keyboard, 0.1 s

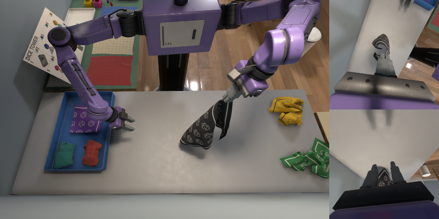R -175 816 292, 50 87 -2, -7 7 100, 37. L 202 500 272, -28 96 -10, -24 3 97, 2. Base. Camera 1757, -1 91 42, 100 1 0

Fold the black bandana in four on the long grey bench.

R> f1 w2 i1 e1 l1 L> a19 r1 w2 e1 j1 x2
